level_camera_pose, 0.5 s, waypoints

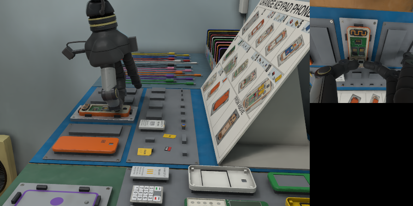R -82 268 702, 15 99 1, 7 -3 100, 11, tips 0 -19 158, 30 118 163, 0 15 160, -30 116 164. Camera 293, 0 35 94, 100 0 0
R479567425515599501507497600011t500500500i500500500m500500500r500500500

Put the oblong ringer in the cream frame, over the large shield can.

R479568425516599501508498600008t500501499m500498500r500504497
